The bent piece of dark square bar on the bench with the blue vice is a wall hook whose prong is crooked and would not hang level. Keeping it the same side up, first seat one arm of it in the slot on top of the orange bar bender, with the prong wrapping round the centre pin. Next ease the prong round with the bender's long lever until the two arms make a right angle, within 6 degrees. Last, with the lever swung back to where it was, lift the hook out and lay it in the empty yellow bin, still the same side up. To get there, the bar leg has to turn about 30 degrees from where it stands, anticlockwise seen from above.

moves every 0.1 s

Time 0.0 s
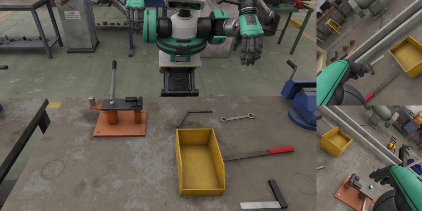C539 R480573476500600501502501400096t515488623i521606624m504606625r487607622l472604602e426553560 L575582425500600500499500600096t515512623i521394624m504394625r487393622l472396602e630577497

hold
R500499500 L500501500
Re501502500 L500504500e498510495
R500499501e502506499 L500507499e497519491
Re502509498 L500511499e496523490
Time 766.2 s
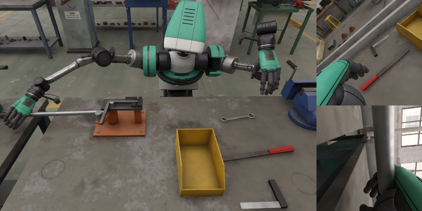C539 R333666416435566462527474408021t515529624i521565625m504565625r488565622l473568609e422622503 L604616427500600500499500600096t515512623i521394624m504394625r487393622l472396602e642634486

hold
hold
hold
Rt503509499
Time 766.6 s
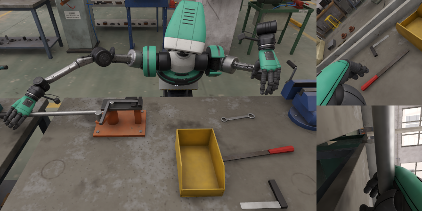C539 R333666416435566462527474408021t515529624i521565625m504565625r488565622l473568609e422622503 L604616427500600500499500600096t515512623i521394624m504394625r487393622l472396602e642634486

hold
hold
Rt502509499
hold
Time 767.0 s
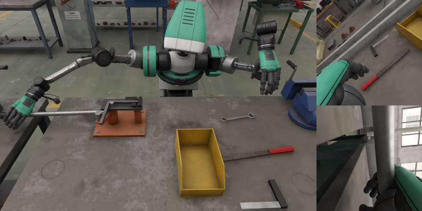C539 R333666416435566462527474408021t516529625i521565625m504565625r488565622l473568609e422622503 L604616427500600500499500600096t515512623i521394624m504394625r487393622l472396602e642634486

hold
hold
Rt501509499
hold
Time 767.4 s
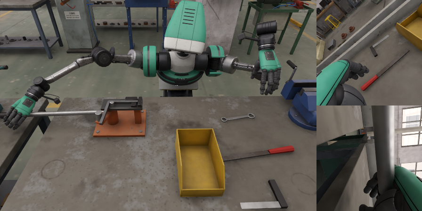C539 R333666416435566462527474408021t516529625i521565625m504565625r488565622l473568609e422622503 L604616427500600500499500600096t515512623i521394624m504394625r487393622l472396602e642634486

hold
hold
R508500482
hold
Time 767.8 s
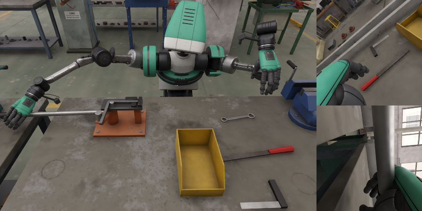C539 R333666416435566462527474408022t515528625i521565625m504565625r488565622l473568609e422623503 L604616427500600500499500600096t515512623i521394624m504394625r487393622l472396602e642634486

hold
hold
Rt502510498
hold
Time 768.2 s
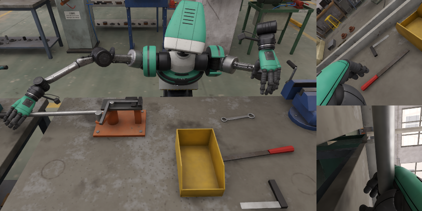C539 R333666416435566462528474408021t515529625i521565625m504565625r488565622l473568609e422623503 L604616427500600500499500600096t515512623i521394624m504394625r487393622l472396602e642634486

hold
Rt501509499
hold
Rt501508499
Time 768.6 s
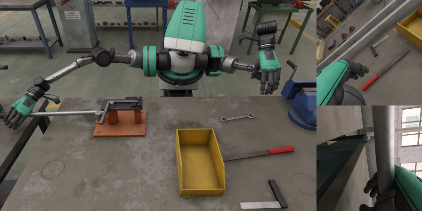C539 R333666416435566462528473408021t515529624i521565625m504565625r488565622l473568609e422623503 L604616427500600500499500600096t515512623i521394624m504394625r487393622l472396602e642634486

hold
R508500482505506501500
hold
hold
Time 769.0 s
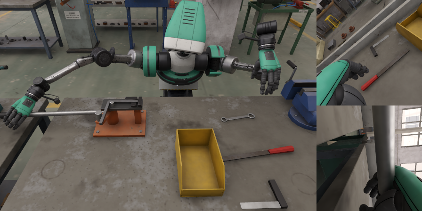C539 R333666416435566462528474408021t515529624i521565625m504565625r488565622l473568609e422623503 L604616427500600500499500600096t515512623i521394624m504394625r487393622l472396602e642634486

hold
hold
hold
hold
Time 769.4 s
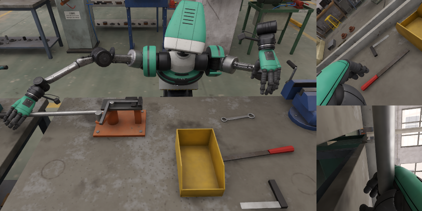C539 R333666415435566461528474408021t515529624i521565625m504565625r488565622l473568609e422623503 L604616427500600500499500600096t515512623i521394624m504394625r487393622l472396602e642634486

Rt501509500
hold
hold
hold
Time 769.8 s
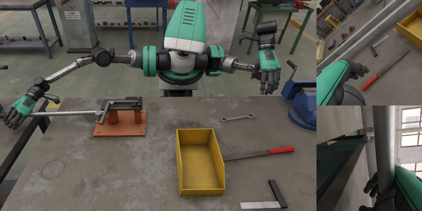C539 R333666416435566462528474408023t515527625i521565625m504565625r488565622l473568609e422623503 L604616427500600500499500600096t515512623i521394624m504394625r487393622l472396602e642634486

Rt502512498
R509500482
hold
hold
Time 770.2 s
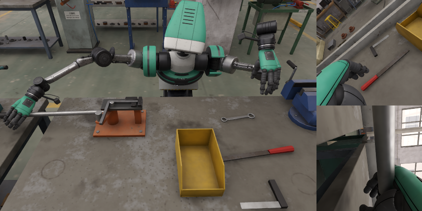C539 R333666416435566462528473408021t515529625i521565625m504565625r488565622l473568609e422623503 L604616427500600500499500600096t515512623i521394624m504394625r487393622l472396602e642634486

hold
hold
hold
hold
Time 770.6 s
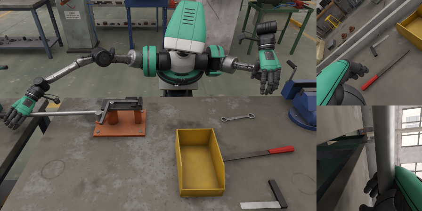C539 R333666416435566462528474408021t515529625i521565625m504565625r488565622l473568609e422623503 L604616427500600500499500600096t515512623i521394624m504394625r487393622l472396602e642634486

hold
hold
hold
hold
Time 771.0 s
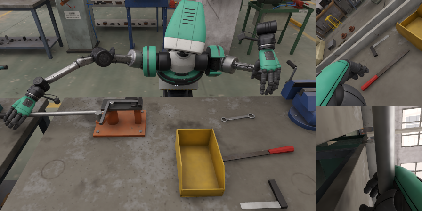C539 R333666416435566462528474408021t515529625i521565625m504565625r488565622l473568609e422623503 L604616427500600500499500600096t515512623i521394624m504394625r487393622l472396602e642634486

hold
hold
Rt502509498
hold
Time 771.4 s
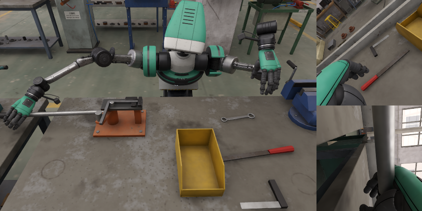C539 R333666416435566462528474408020t515529624i521565625m504565625r488565622l473568609e422623503 L604616427500600500499500600096t515512623i521394624m504394625r487393622l472396602e642634486

hold
hold
Rt501508499
Rt501508500
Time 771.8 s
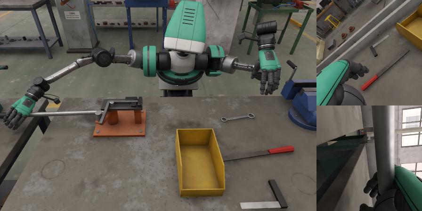C539 R334666415435566462528474408020t515530624i521565625m504565625r488565622l473568609e422623503 L604616427500600500499500600096t515512623i521394624m504394625r487393622l472396602e642634486

Rt501507500
hold
hold
Rt502510499
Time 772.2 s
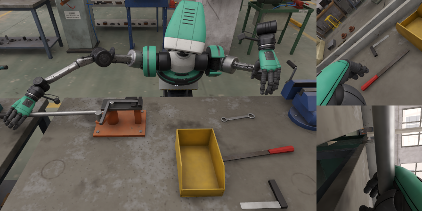C539 R333666415435566462528474408022t514527625i521565625m504565625r488565622l473568609e422623503 L604616427500600500499500600096t515512623i521394624m504394625r487393622l472396602e642634486

hold
hold
Rt502511498
hold
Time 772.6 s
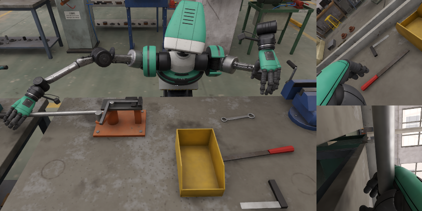C539 R333666415435566462528474408022t515528625i521565625m504565625r488565622l473568609e422623503 L604616427500600500499500600096t515512623i521394624m504394625r487393622l472396602e642634486

hold
Rt502510499
Rt502509499
hold
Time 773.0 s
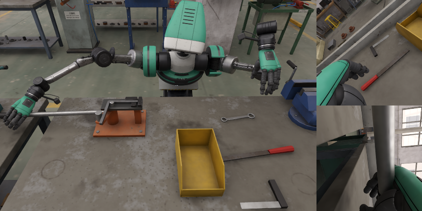C539 R333666415435566462528474408021t515529624i521565625m504565625r488565622l473568609e422623503 L604616427500600500499500600096t515512623i521394624m504394625r487393622l472396602e642634486

hold
hold
hold
hold
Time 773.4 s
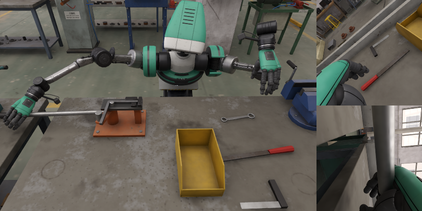C539 R333666415435566462528474408021t515529624i521565625m504565625r488565622l473568609e422623503 L604616427500600500499500600096t515512623i521394624m504394625r487393622l472396602e642634486

R508500482504506501500
hold
hold
Rt502509499
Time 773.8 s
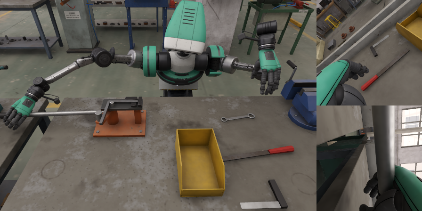C539 R333666415435566461528473408021t515529624i521565625m504565625r488565622l473568609e422623503 L604616427500600500499500600096t515512623i521394624m504394625r487393622l472396602e642634486

hold
hold
hold
hold
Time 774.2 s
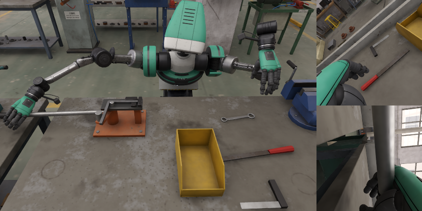C539 R333666415435566461528473408021t515529624i521565625m504565625r488565622l473568609e422623503 L604616427500600500499500600096t515512623i521394624m504394625r487393622l472396602e642634486

hold
hold
hold
hold
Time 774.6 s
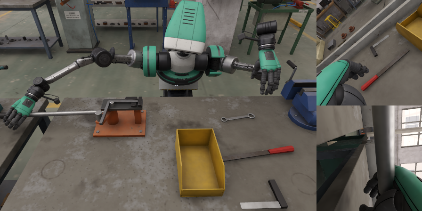C539 R333666415435566461528473408021t515529624i521565625m504565625r488565622l473568609e422623503 L604616427500600500499500600096t515512623i521394624m504394625r487393622l472396602e642634486

hold
hold
hold
hold
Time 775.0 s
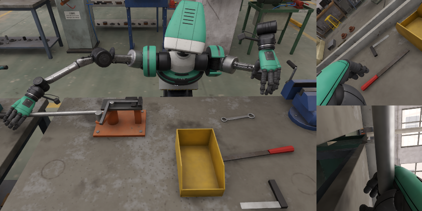C539 R333666415435566461528473408021t515529624i521565625m504565625r488565622l473568609e422623502 L604616427500600500499500600096t515512623i521394624m504394625r487393622l472396602e642634486

hold
Rt502510499
hold
hold
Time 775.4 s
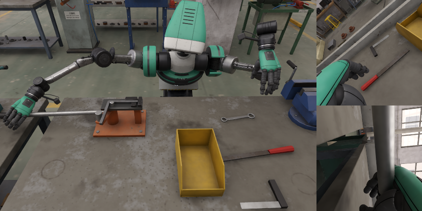C539 R333666415435566461528473408021t515529625i521565625m504565625r488565622l473568609e422623502 L604616427500600500499500600096t515512623i521394624m504394625r487393622l472396602e642634486

hold
hold
R509500482
hold
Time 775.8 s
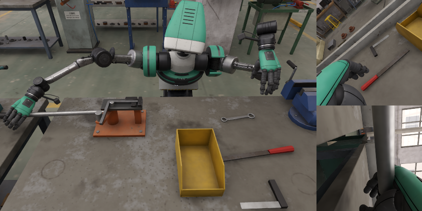C539 R333666415435566462528473408021t515528625i521565625m504565625r488565622l473568609e422623502 L604616427500600500499500600096t515512623i521394624m504394625r487393622l472396602e642634486

hold
hold
hold
hold
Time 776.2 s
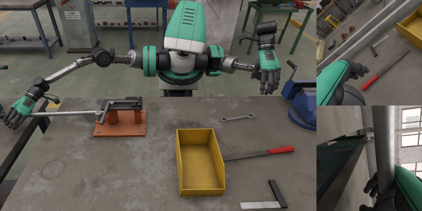C539 R334666415436566461528473408021t515529625i521565625m504565625r488565622l473568609e422623502 L604616427500600500499500600096t515512623i521394624m504394625r487393622l472396602e642634486

hold
hold
hold
hold
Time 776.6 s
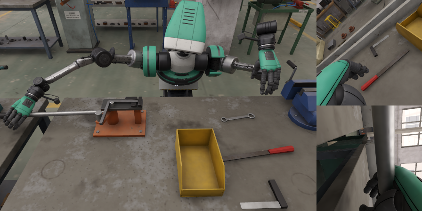C539 R334666415436566462528473408021t515529625i521565625m504565625r488565622l473568609e422623502 L604616427500600500499500600096t515512623i521394624m504394625r487393622l472396602e642634486

hold
hold
hold
hold
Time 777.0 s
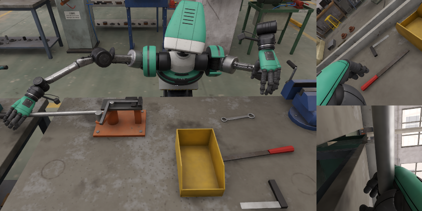C539 R334666415436566462528473408021t515529625i521565625m504565625r488565622l473568609e422623502 L604616427500600500499500600096t515512623i521394624m504394625r487393622l472396602e642634486

hold
hold
hold
hold
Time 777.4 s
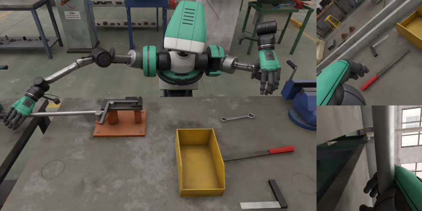C539 R334666415436566462528473408021t515529625i521565625m504565625r488565622l473568609e422623502 L604616427500600500499500600096t515512623i521394624m504394625r487393622l472396602e642634486

hold
hold
hold
hold
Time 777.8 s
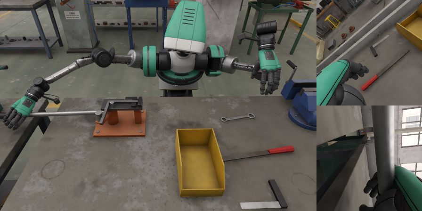C539 R334666415436566462528473408021t515529625i521565625m504565625r488565622l473568609e422623502 L604616427500600500499500600096t515512623i521394624m504394625r487393622l472396602e642634486

hold
hold
hold
Rt502511498
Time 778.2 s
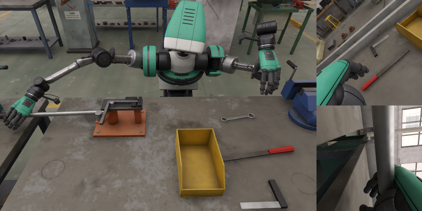C539 R334666415436566462528474408021t515529625i521565625m504565625r488565622l473568609e422623502 L604616427500600500499500600096t515512623i521394624m504394625r487393622l472396602e642634486

hold
hold
hold
Rt502509499
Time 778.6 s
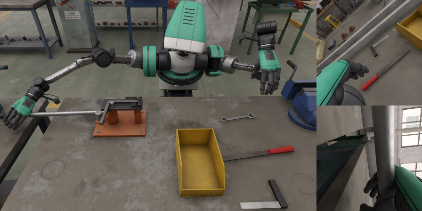C539 R334666415436566462528474408020t515530624i521565625m504565625r488565622l473568609e422623502 L604616427500600500499500600096t515512623i521394624m504394625r487393622l472396602e642634486

Rt502508499
hold
hold
hold
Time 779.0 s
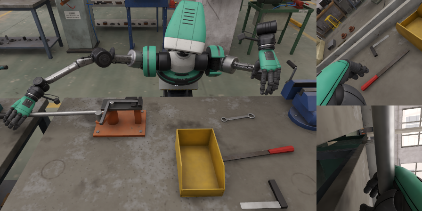C539 R334666415436566462528474408020t515530624i521565625m504565625r488565622l473568609e422623502 L604616427500600500499500600096t515512623i521394624m504394625r487393622l472396602e642634486

Rt502508499
hold
Rt502507500
hold
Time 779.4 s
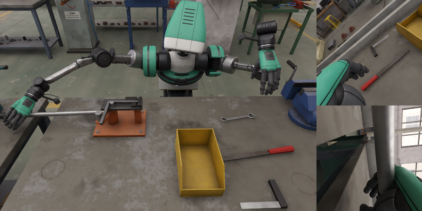C539 R334666415436566462528474408021t515529624i521565625m504565625r488565622l473568609e422623502 L604616427500600500499500600096t515512623i521394624m504394625r487393622l472396602e642634486

hold
Rt503509499
hold
Rt503510498
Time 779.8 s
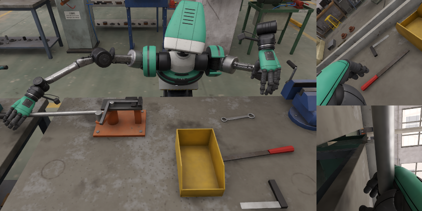C539 R334666415436566462528474408022t515527625i521565625m504565625r488565622l473568609e422623502 L604616427500600500499500600096t515512623i521394624m504394625r487393622l472396602e642634486

hold
Rt502510499
hold
hold
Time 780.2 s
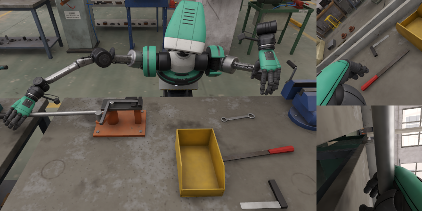C539 R334666415436566462528474408022t515528625i521565625m504565625r488565622l473568609e422623502 L604616427500600500499500600096t515512623i521394624m504394625r487393622l472396602e642634486

hold
hold
hold
hold
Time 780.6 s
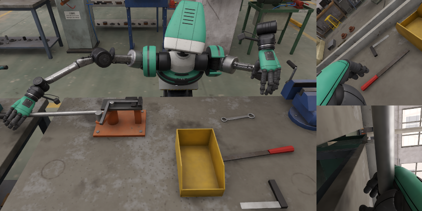C539 R334666415436566462528474408022t515528625i521565625m504565625r488565622l473568609e422623502 L604616427500600500499500600096t515512623i521394624m504394625r487393622l472396602e642634486

hold
R509499482
hold
R509499482504505501500t502511498
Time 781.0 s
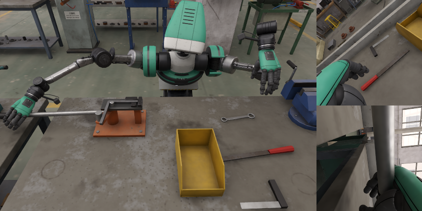C539 R333666415436566462528474408022t515528625i521565625m504565625r488565622l473568609e422623502 L604616427500600500499500600096t515512623i521394624m504394625r487393622l472396602e642634486

hold
hold
hold
hold
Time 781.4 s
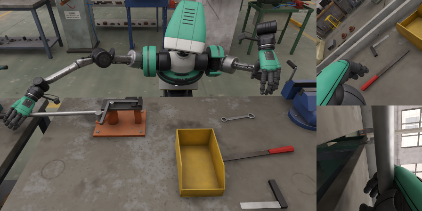C539 R334666415436566461529473408020t515530624i521565625m504565625r488565622l473568609e422624502 L604616427500600500499500600096t515512623i521394624m504394625r487393622l472396602e642634486

Rt501508499
hold
hold
hold
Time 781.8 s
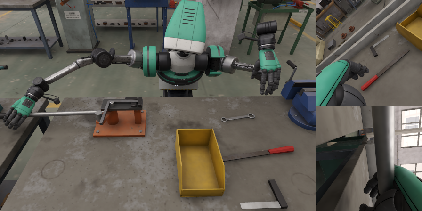C539 R334666415436566461529473408020t515530624i521565625m504565625r488565622l473568609e422624502 L604616427500600500499500600096t515512623i521394624m504394625r487393622l472396602e642634486

hold
Rt501508499
hold
hold
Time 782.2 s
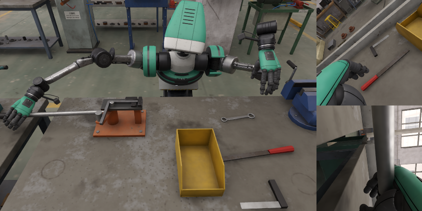C539 R334666415436566461529473408021t515529624i521565625m504565625r488565622l473568609e422624502 L604616427500600500499500600096t515512623i521394624m504394625r487393622l472396602e642634486

hold
hold
Rt502508499
hold
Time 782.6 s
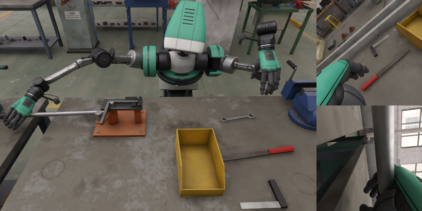C539 R334666415436566461529473408021t515529624i521565625m504565625r488565622l473568609e422624502 L604616427500600500499500600096t515512623i521394624m504394625r487393622l472396602e642634486

hold
hold
hold
hold
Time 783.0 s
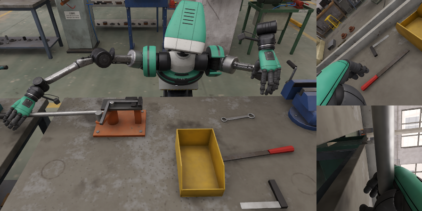C539 R334666415436566461529473408021t515529624i521565625m504565625r488565622l473568609e422624502 L604616427500600500499500600096t515512623i521394624m504394625r487393622l472396602e642634486

hold
hold
hold
Rt501508499
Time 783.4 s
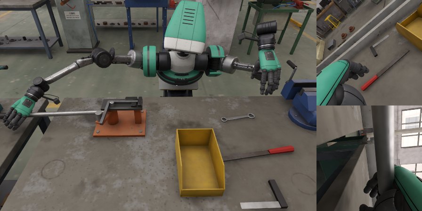C539 R334666415436566461529473408021t515529624i521565625m504565625r488565622l473568609e422624502 L604616427500600500499500600096t515512623i521394624m504394625r487393622l472396602e642634486

hold
hold
hold
hold
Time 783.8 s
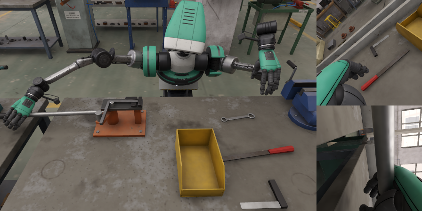C539 R334666415436566461529473408021t515529624i521565625m504565625r488565622l473568609e422624502 L604616426500600500499500600096t515512623i521394624m504394625r487393622l472396602e642634486

Rt501509499
hold
hold
Rt502509499
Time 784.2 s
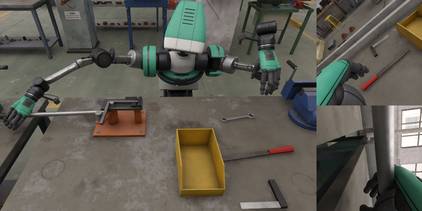C539 R334666415436566461529473408021t514529624i521565625m504565625r488565622l473568609e422624502 L604616426500600500499500600096t515512623i521394624m504394625r487393622l472396602e642634486

hold
Rt502510499
hold
hold
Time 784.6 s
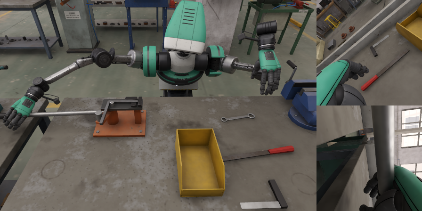C539 R334666415436566461529473408021t515528624i521565625m504565625r488565622l473568609e422624502 L604616426500600500499500600096t515512623i521394624m504394625r487393622l472396602e642634486

hold
hold
hold
hold
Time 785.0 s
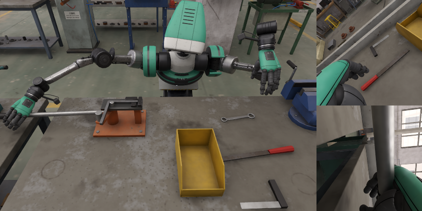C539 R334666415436566461529473408021t515529625i521565625m504565625r488565622l473568609e422624502 L604616426500600500499500600096t515512623i521394624m504394625r487393622l472396602e642634486

Rt503510499
hold
hold
hold
